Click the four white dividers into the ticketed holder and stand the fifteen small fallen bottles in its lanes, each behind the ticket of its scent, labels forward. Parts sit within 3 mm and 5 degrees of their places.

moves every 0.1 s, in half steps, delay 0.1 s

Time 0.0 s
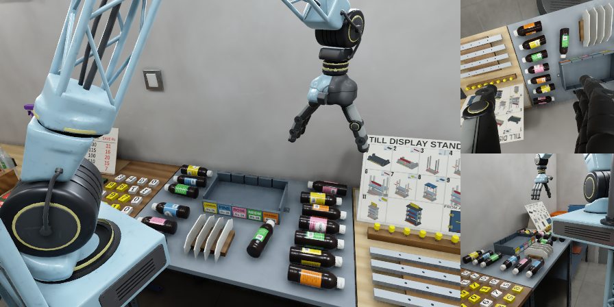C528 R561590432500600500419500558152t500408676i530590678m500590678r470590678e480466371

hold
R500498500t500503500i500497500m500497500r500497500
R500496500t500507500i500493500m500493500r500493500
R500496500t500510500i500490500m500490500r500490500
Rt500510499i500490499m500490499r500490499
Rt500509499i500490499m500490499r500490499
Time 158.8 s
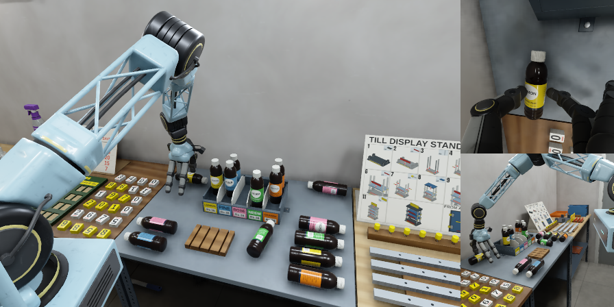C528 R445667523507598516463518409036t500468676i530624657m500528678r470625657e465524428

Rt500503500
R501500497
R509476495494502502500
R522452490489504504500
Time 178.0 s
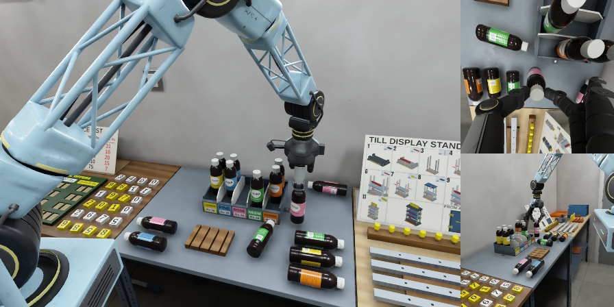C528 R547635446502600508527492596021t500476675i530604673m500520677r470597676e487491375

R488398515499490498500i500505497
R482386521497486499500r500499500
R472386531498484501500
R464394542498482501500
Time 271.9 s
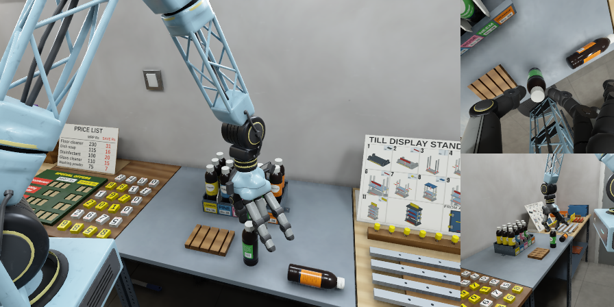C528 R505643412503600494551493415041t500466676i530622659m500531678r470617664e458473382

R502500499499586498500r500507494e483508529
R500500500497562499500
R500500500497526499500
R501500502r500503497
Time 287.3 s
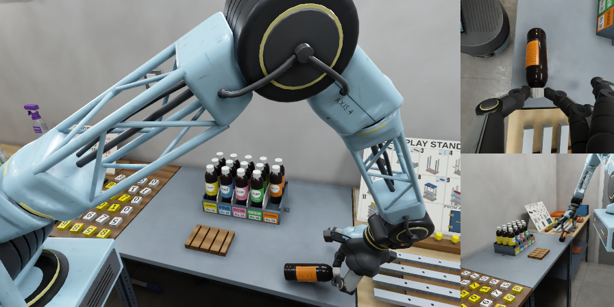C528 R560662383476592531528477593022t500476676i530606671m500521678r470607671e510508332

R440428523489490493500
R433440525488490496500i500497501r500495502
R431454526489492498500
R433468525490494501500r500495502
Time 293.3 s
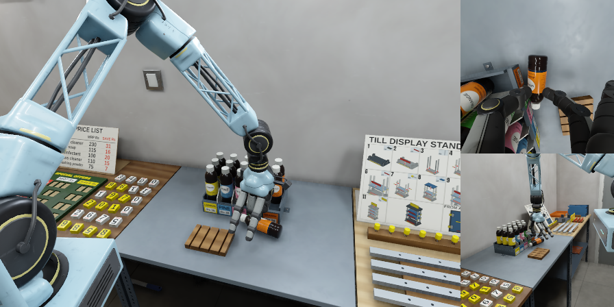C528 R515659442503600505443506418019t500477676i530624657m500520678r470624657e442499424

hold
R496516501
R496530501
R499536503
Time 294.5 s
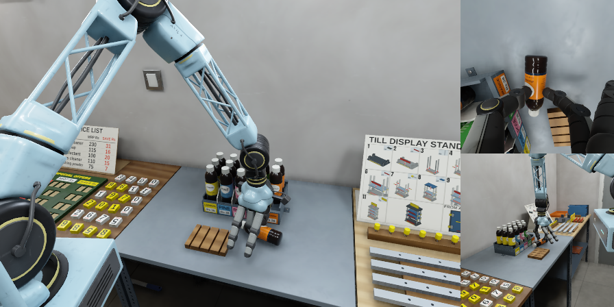C528 R513666433504600506444508418020t500477676i530624657m500520678r470624657e450499420

R492506458
R493506473
hold
hold
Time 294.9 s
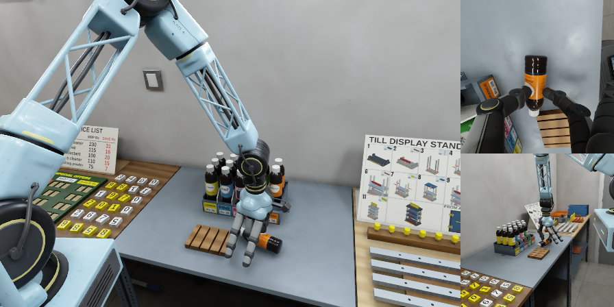C528 R512666425504600506444508418020t500477676i530624657m500520678r470624657e453496416

hold
R492490503491502499500t500497501m500504500e470500517
R486472509484502495500t500492501m500508500
R482462517483500493500t500491500
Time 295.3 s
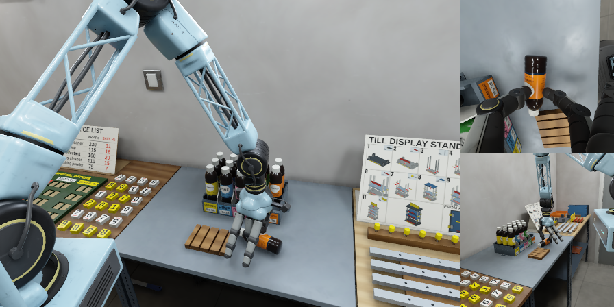C528 R511665425504600504443506418021t500476676i530624657m500521678r470624657e451496417

R478472522482500491500t500494500
R476486523480502492500t500498499
R472494529478500491500
R470494529480500490500
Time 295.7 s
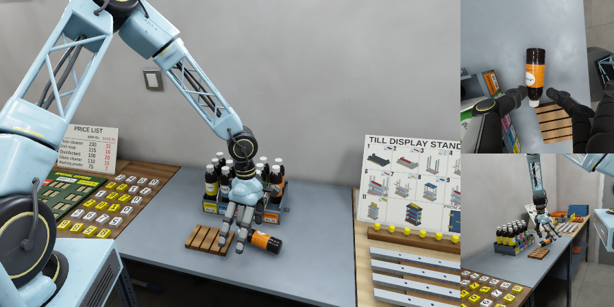C528 R507659429509599492443498418036t500469676i530624657m500528678r470624657e431499427

R471494527480500490500
R473496526480500490500
R472500529480500490500
R468518530485498493500
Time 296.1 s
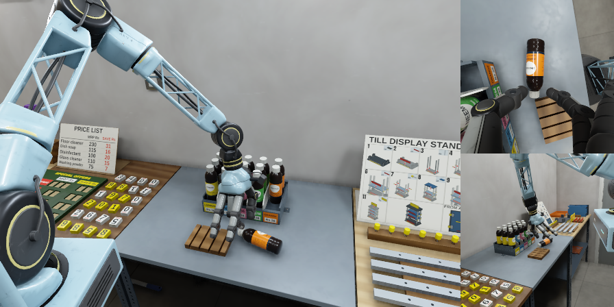C528 R501658434516596477443490419035t500469676i530624657m500528678r470624657e410509438

R470534529490498495500
R482526517
R494510506497500499500
hold
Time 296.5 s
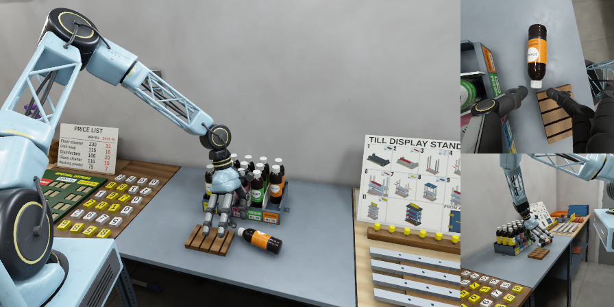C528 R495663440520593469443486419035t500469676i530624657m500528678r470624657e398520444

hold
R504518494
R510538486t500501500m500499500
R511546483
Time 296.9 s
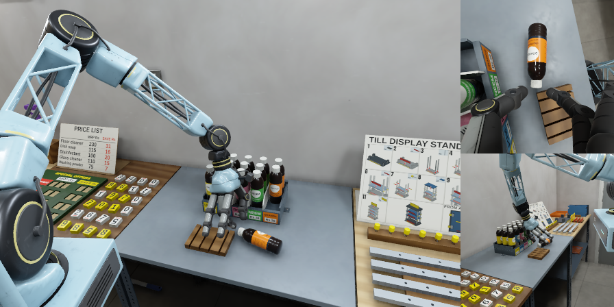C528 R495664439520593469443486419035t500469676i530624657m500528678r470624657e399521444

R511542488t500503499i500498501m500494498r500497503
R506526492t500502500i500500499m500498500r500501500
R503512497t500504500i500501499m500496500
Rr500501499
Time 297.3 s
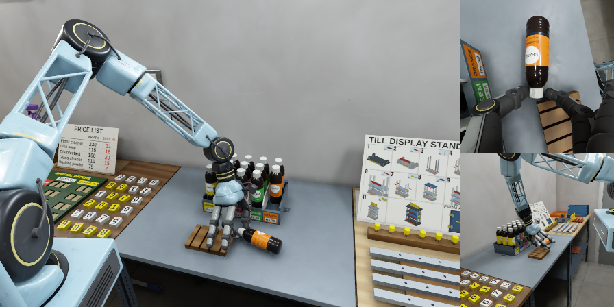C528 R498672437520593469443485419030t500471675i530622659m500525677r470624658e403526447

Rt500504501m500496501
R500500500t500504500m500496500
Rt500501500m500501500
Rt500502499i500498502m500496498r500501499
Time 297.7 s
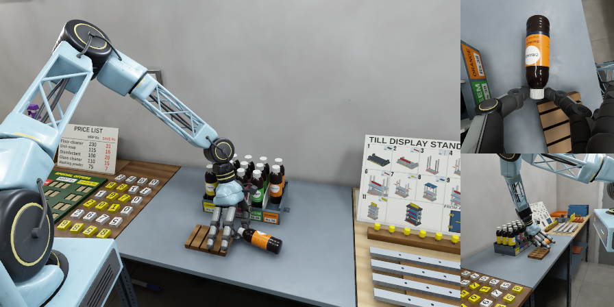C528 R498673437520593469443486419024t500474676i530625657m500522678r470623658e404526447

Rt500505498i500494505m500491497r500498502
R502498499t500506498i500493506m500488496r500493506
R503490497t500506498i500493506r500491507
R505478496503498501500t500507498i500492506r500490507
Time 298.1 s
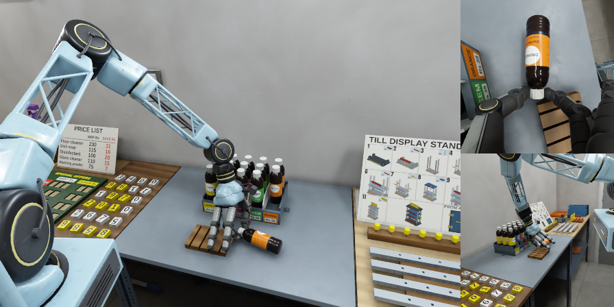C528 R498673437520593469443486419022t500475675i530620661m500521677r470620661e404526447

R510458492i500492506r500492505
R519440487503496503500i500492506r500492505
R530424477506496506500i500492505r500492505
R542416469507496508500r500492505
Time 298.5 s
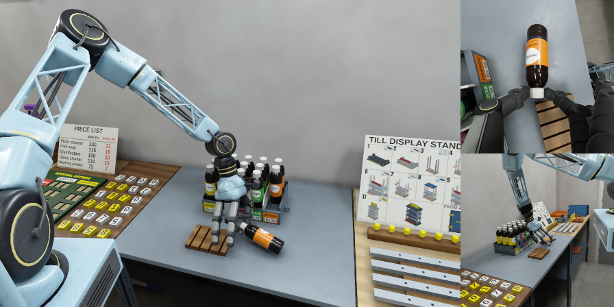C528 R500665435520594471444486418022t500475675i530612668m500521677r470609669e405519443

R554418460509496508500i500497502r500492504
R564430457508496506500i500495503
R569448453508498504500
R567464454506498504500i500497501r500495502
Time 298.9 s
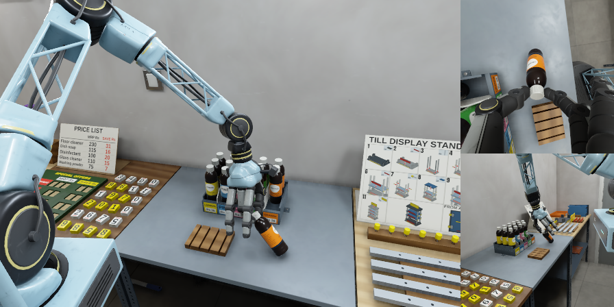C528 R511648427516596478448489416022t500475675i530606671m500521677r470599674e417502433

R560476458506498506500i500499500
R552484465510500509500i500498501e578472456
R542488473514500516500i500496502
R529488480515500520500
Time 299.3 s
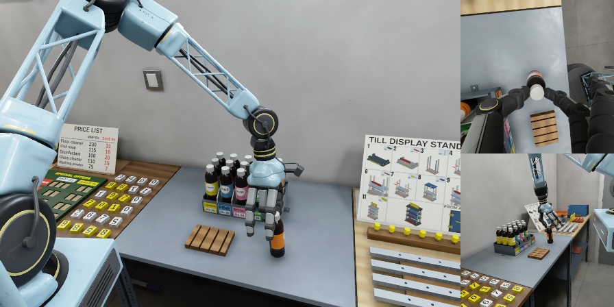C528 R524642419511598484449491414022t500475675i530602673m500521677r470595676e432495424

R517490488513500519500
R509492495510500516500i500498501m500490497
R504494499505500509500
R502496499
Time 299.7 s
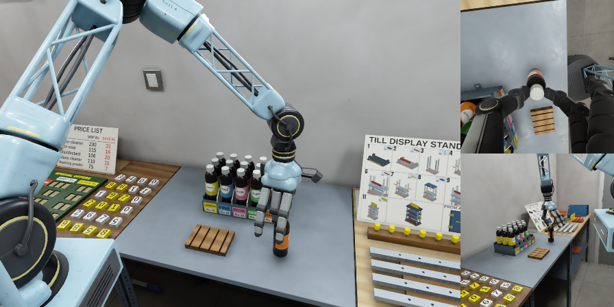C528 R528641416497600492450492414022t500475675i530598675m500521677r470595676e446492416

hold
hold
R500506500503500501500t500509497m500487496r500501500
R500514500505500502500t500513496m500481493
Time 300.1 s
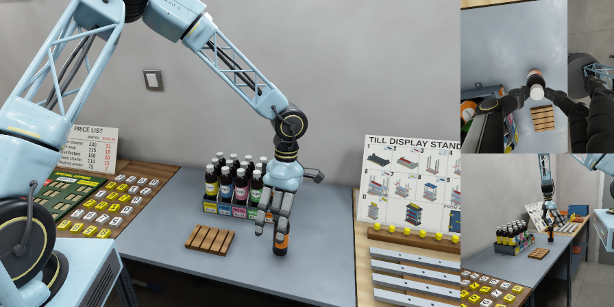C528 R528640416496600493450492414022t500475675i530597676m500521678r470595676e447492415

R500514500t500514495i500499500m500480492
R500510500m500479492r500499500
R498508501t500514495i500499500
R500508500t500511496i500499500m500484494
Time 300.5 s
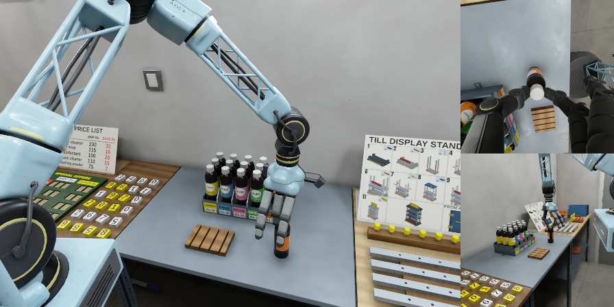C528 R528643416495600495450494413021t500476675i530596676m500520678r470595676e450493414

Rt500503499i500500501m500495498r500501500
R499504498t500499500i500501500m500500501
Rm500501500
Rt500499500
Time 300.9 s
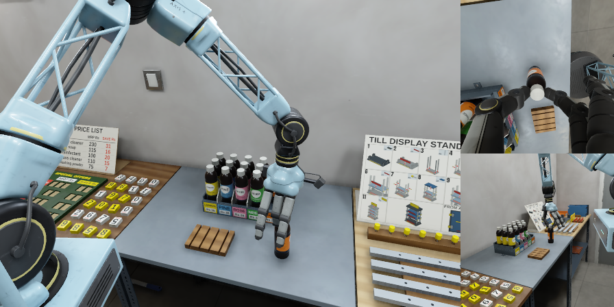C528 R528643416495600496450494413023t500475675i530596676m500522678r470596676e450493414

Rt500499500m500500499
Rt500496500m500502500
R500500500t500492500i500509495m500508500r500510495
Rt500490500i500516491m500509500r500517490
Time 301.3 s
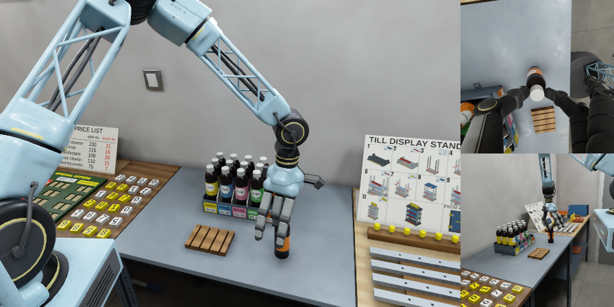C528 R528644416495600495450494413027t500473675i530597676m500523678r470596676e450493415

Rt500494500i500517490r500517490
R500498500500482500500t500498500i500516489m500503500r500516489
R500496500500446500500i500512491r500513490
R501494497499416498500i500510492r500510492
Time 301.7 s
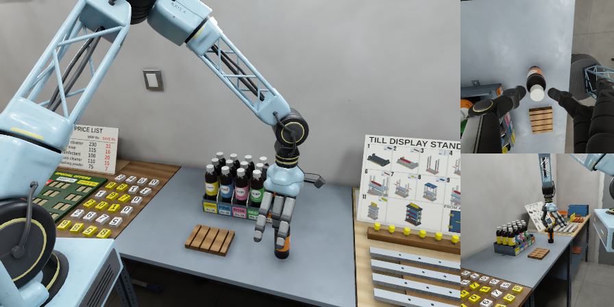C528 R528644416496600495460494409042t500466675i530616664m500531678r470616664e450493414

R499494498499402498500
R498496501499398498500i500503497r500503497
R498498501500398500500
R497500499500400500500r500501499
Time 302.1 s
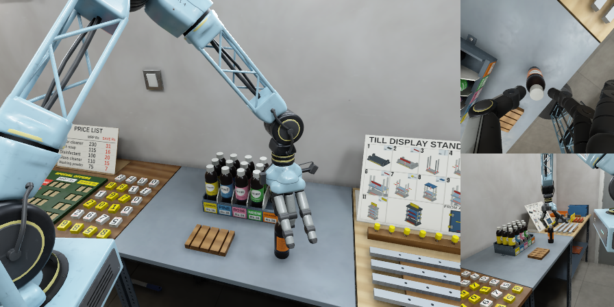C528 R529643416502600493531493405042t500466675i530623659m500531678r470624658e453487407

R499500498499404498500i500504496
R498498501499426498500
R498498501500464500500
hold
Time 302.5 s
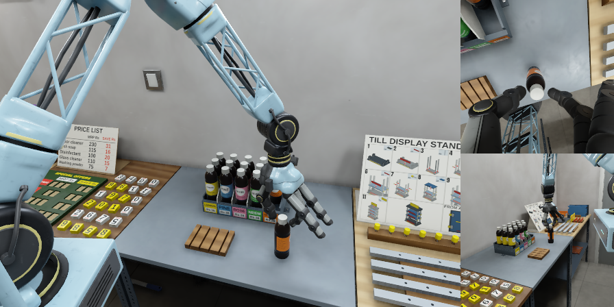C528 R528643416506600495580492441042t500466675i530622660m500531678r470625657e457483399

hold
hold
R501498502500500500500t500502500i500503497m500498500
Rt500506500m500494500
